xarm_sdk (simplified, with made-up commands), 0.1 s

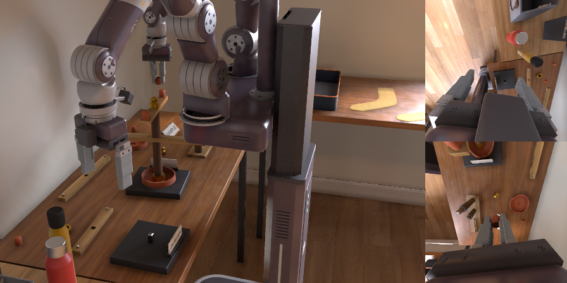R 365 -216 292, 0 0 -100, 97 25 0, 19. L 140 571 372, 0 0 -100, 95 -32 0, 94. Base. Camera -322 1338 856, 27 -86 -43, -95 -30 -1
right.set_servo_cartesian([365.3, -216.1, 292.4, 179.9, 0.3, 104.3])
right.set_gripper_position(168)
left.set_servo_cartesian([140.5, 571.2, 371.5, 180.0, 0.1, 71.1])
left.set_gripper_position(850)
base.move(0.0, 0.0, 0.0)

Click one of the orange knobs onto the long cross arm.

right.set_servo_cartesian([365.4, -216.2, 292.3, 179.9, 0.3, 104.3])
right.set_gripper_position(0)
left.set_servo_cartesian([140.7, 571.2, 371.5, 180.0, 0.0, 71.1])
base.move(33.5, -22.6, 1.1)
